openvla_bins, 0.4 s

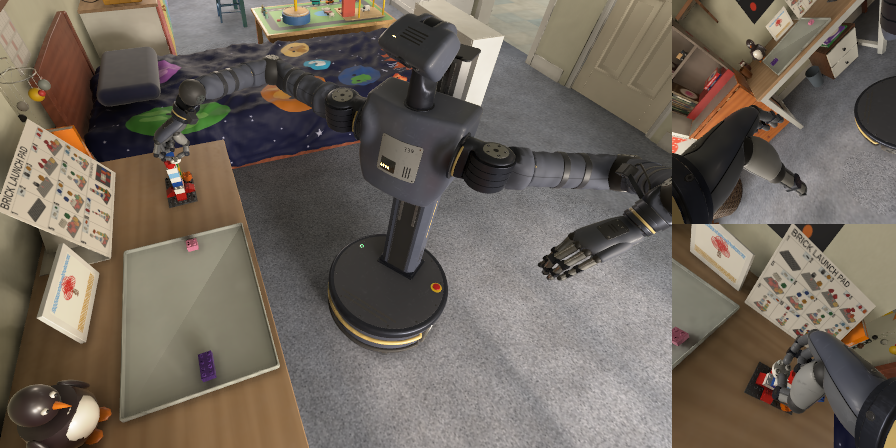R -504 -201 1145, 0 71 71, -93 26 -27, 7, tips 18 31 106, 18 63 108, 6 44 67, -10 42 59, -21 40 54. L 495 81 771, -2 67 74, 99 -11 12, 96, tips 15 12 123, 21 -106 124, 4 -106 125, -13 -107 122, -28 -104 102. Base. Camera 902, 2 -67 -74

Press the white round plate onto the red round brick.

96 109 153 129 127 126 0 128 128 128 128 127 128 128 128 126 128 129 126 128 129 126 128 128 128 128 128 128 255 128 128 128 128 128 128 128 128 128 128 128 128 128 128 128 128 128 128
